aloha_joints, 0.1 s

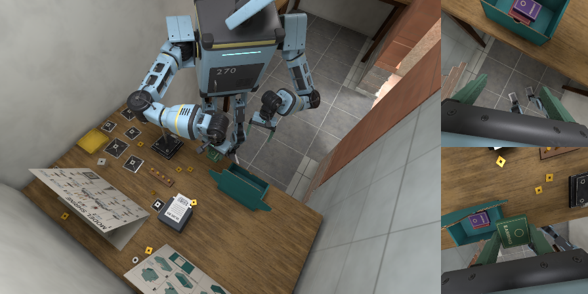R joints 95 37 -79 103 83 -98 110, 467 -172 245, -2 -1 -100, -72 -70 2, 53. L joints 51 27 -56 130 37 -104 42, 361 75 160, 28 -18 -94, -51 -86 1, 100. Torso joints 485. Base. Camera 923 -291 1116, -48 15 -86, 20 98 6
[0.881, 0.472, -0.982, 2.273, 0.650, -1.817, 0.741, 0.91, 1.653, 0.652, -1.375, 1.789, 1.457, -1.703, 1.919, 0.48, 0.485, 0.000, 0.000, 0.000]

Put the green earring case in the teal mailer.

[0.882, 0.472, -0.981, 2.274, 0.651, -1.817, 0.742, 0.91, 1.621, 0.494, -1.403, 1.618, 1.387, -1.653, 1.903, 0.41, 0.485, 0.000, 0.000, 0.000]
